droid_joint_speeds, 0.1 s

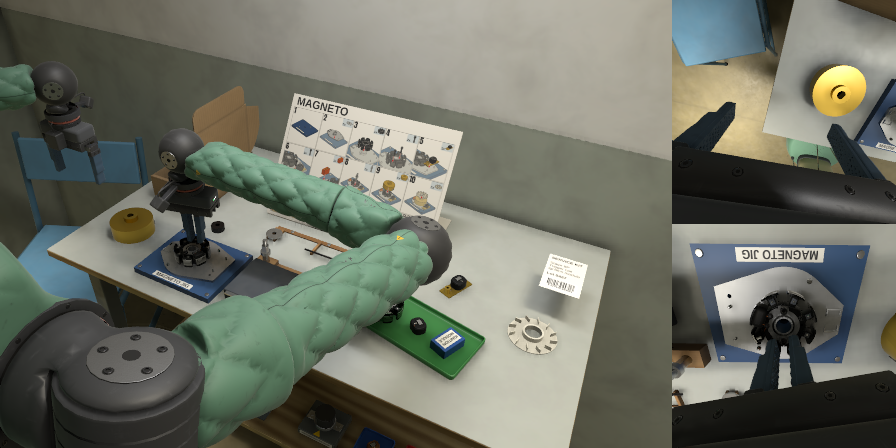R joints 76 17 -83 110 -102 97 80, 613 135 67, 0 -1 -100, -20 98 -1, 13. L joints 92 78 -90 124 91 -91 46, 603 436 150, 0 0 -100, 0 -100 0, 110. Torso joints 602. Base. Camera -134 -546 818, 73 34 -59, 43 -90 2

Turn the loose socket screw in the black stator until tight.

[0.11, 0.00, -0.12, 0.00, 0.06, -0.11, -2.01, 0.88, 0.00, 0.00, 0.00, 0.00, 0.00, 0.00, 0.00, 0.00, 0.000, 0.000, 0.000, 0.00]
